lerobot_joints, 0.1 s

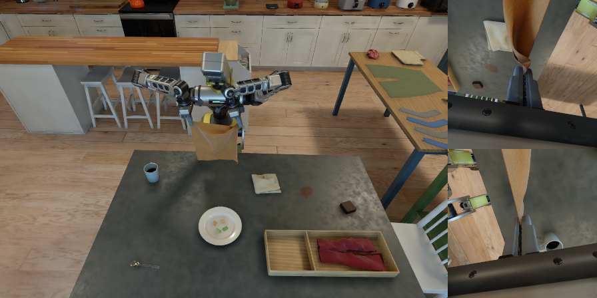R joints 144 42 -111 110 -45 87 -27, 343 -131 366, 1 14 -99, 100 -1 1, 2. L joints 140 25 -107 103 128 -105 -21, 347 130 368, 0 31 -95, -100 1 0, 2. Torso joints 361. Base. Camera 1451 108 1210, -73 -4 -68, -5 100 -1
{"right_j1.pos": 143.7, "right_j2.pos": 41.9, "right_j3.pos": -110.8, "right_j4.pos": 109.8, "right_j5.pos": -44.8, "right_j6.pos": 86.7, "right_j7.pos": -27.4, "right_grip.pos": 2, "left_j1.pos": 139.7, "left_j2.pos": 25.2, "left_j3.pos": -106.9, "left_j4.pos": 103.0, "left_j5.pos": 127.9, "left_j6.pos": -104.9, "left_j7.pos": -21.2, "left_grip.pos": 2, "t1.pos": 360.6, "forward.pos": 0.0, "left.pos": 0.0, "turn_left.pos": 0.0}

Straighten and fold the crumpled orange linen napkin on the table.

{"right_j1.pos": 143.7, "right_j2.pos": 42.0, "right_j3.pos": -110.8, "right_j4.pos": 109.8, "right_j5.pos": -44.8, "right_j6.pos": 86.7, "right_j7.pos": -27.3, "right_grip.pos": 0, "left_j1.pos": 139.7, "left_j2.pos": 25.2, "left_j3.pos": -106.9, "left_j4.pos": 103.1, "left_j5.pos": 127.9, "left_j6.pos": -104.9, "left_j7.pos": -21.3, "left_grip.pos": 0, "t1.pos": 360.6, "forward.pos": 0.0, "left.pos": 0.0, "turn_left.pos": 0.0}
